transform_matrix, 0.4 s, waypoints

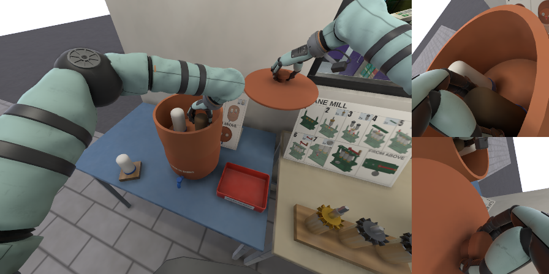R 690 -180 418, 43 -7 -90, 15 99 0, 23, tips 14 20 104, 18 56 105, 4 54 105. L 572 90 291, -2 0 -100, -38 -92 0, 44, tips 13 -11 104, 17 -70 105, 3 -67 105. Base. Head 8 38. Camera 155 11 654, 68 10 -72, 13 -99 -2
right matrix: -0.890 0.150 0.431 0.690 0.134 0.989 -0.067 -0.180 -0.436 -0.002 -0.900 0.418; gripper: 0.023; thumb: 0.014 0.020 0.104; index: 0.018 0.056 0.105; middle: 0.004 0.054 0.105
left matrix: 0.924 -0.382 -0.016 0.572 -0.382 -0.924 0.004 0.090 -0.017 0.002 -1.000 0.291; gripper: 0.044; thumb: 0.013 -0.011 0.104; index: 0.017 -0.070 0.105; middle: 0.003 -0.067 0.105
base: 0.000 0.000 0.000
head: 0.132 0.662

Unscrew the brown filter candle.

right matrix: -0.890 0.150 0.431 0.690 0.135 0.989 -0.066 -0.180 -0.436 -0.001 -0.900 0.420; gripper: 0.007; thumb: 0.015 0.041 0.098; index: 0.017 0.038 0.099; middle: 0.004 0.047 0.102
left matrix: 0.961 -0.277 -0.001 0.575 -0.277 -0.961 0.004 0.089 -0.002 -0.004 -1.000 0.293; gripper: 0.048; thumb: 0.012 -0.009 0.104; index: 0.018 -0.071 0.105; middle: 0.003 -0.069 0.105
head: 0.134 0.661
